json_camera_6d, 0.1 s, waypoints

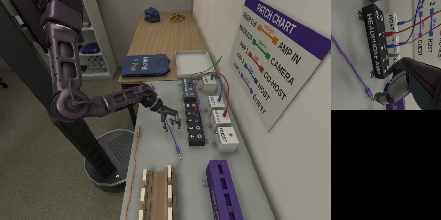R 33 80 680, 19 97 17, 97 -21 14, 28, tips 13 11 105, 13 67 105, 5 37 62, -8 34 55, -18 33 50. Base. Camera 630, -4 -69 -72
{"arm": {"position": [0.033, 0.080, 0.680], "rotation": [-0.170, -0.134, 0.976, 0.968, -0.209, 0.140], "gripper": 0.028, "thumb": [0.013, 0.011, 0.105], "index": [0.013, 0.067, 0.105], "middle": [0.005, 0.037, 0.062], "ring": [-0.008, 0.034, 0.055], "little": [-0.018, 0.033, 0.050]}, "base": [0.000, 0.000, 0.000]}

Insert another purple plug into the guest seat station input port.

{"arm": {"position": [0.044, 0.116, 0.670], "rotation": [-0.147, -0.010, 0.989, 0.968, -0.207, 0.142], "gripper": 0.028, "thumb": [0.012, 0.011, 0.105], "index": [0.013, 0.067, 0.105], "middle": [0.005, 0.037, 0.062], "ring": [-0.008, 0.034, 0.055], "little": [-0.017, 0.033, 0.051]}, "base": [0.000, 0.000, 0.000]}
